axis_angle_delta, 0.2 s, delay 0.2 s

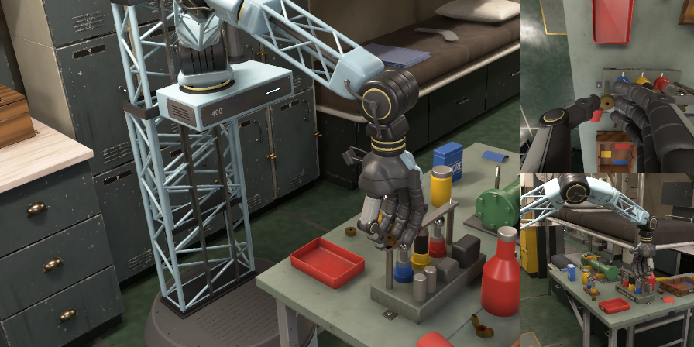R 857 -166 168, 0 0 -100, 1 100 0, 22, tips 0 -24 176, 30 18 177, 0 22 179, -30 18 177. Camera 1500 -961 826, -70 55 -45, 65 76 -9

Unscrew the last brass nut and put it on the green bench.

position: 0.0 0.0 -0.1; rotation: -0.01 0.00 1.00 42.7; gripper: 0.8; thumb: 0.0 0.4 -0.1; index: 0.0 0.0 0.0; middle: 0.0 -0.6 -0.2; ring: 0.0 0.1 0.0
